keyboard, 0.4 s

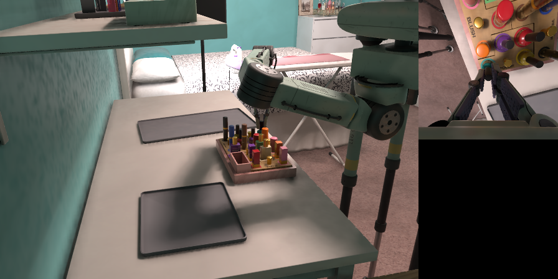R 176 452 1196, 0 100 0, -100 0 7, 12. Base. Camera 1344, -2 39 92, 100 4 0

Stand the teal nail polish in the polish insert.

> f5 x5
